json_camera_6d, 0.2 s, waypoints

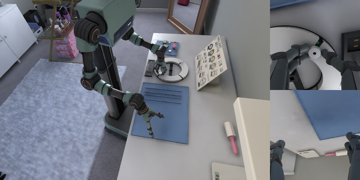R 140 227 1078, 55 70 45, 46 -71 54, 126, tips 0 -75 146, 12 74 147, -12 74 147. L 224 -154 1500, 8 63 77, -90 -29 33, 24, tips 0 21 145, 12 -20 147, -12 -20 147. Base. Camera 1121, -8 -63 -77
{"right": {"position": [0.140, 0.227, 1.078], "rotation": [-0.693, 0.089, 0.715, 0.462, -0.707, 0.535], "gripper": 0.126, "thumb": [0.000, -0.075, 0.146], "index": [0.012, 0.074, 0.147], "middle": [-0.012, 0.074, 0.147]}, "left": {"position": [0.224, -0.154, 1.500], "rotation": [-0.427, 0.722, -0.544, -0.901, -0.286, 0.327], "gripper": 0.024, "thumb": [0.000, 0.021, 0.145], "index": [0.012, -0.020, 0.147], "middle": [-0.012, -0.020, 0.147]}, "base": [0.000, 0.000, 0.000]}

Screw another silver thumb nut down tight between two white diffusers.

{"right": {"position": [0.140, 0.227, 1.077], "rotation": [-0.691, 0.084, 0.718, 0.463, -0.711, 0.530], "gripper": 0.126, "thumb": [0.000, -0.075, 0.146], "index": [0.012, 0.074, 0.147], "middle": [-0.012, 0.074, 0.147]}, "left": {"position": [0.224, -0.154, 1.500], "rotation": [0.437, 0.672, -0.598, -0.896, 0.385, -0.221], "gripper": 0.024, "thumb": [0.000, 0.021, 0.145], "index": [0.012, -0.020, 0.147], "middle": [-0.012, -0.020, 0.147]}, "base": [0.000, 0.000, 0.000]}
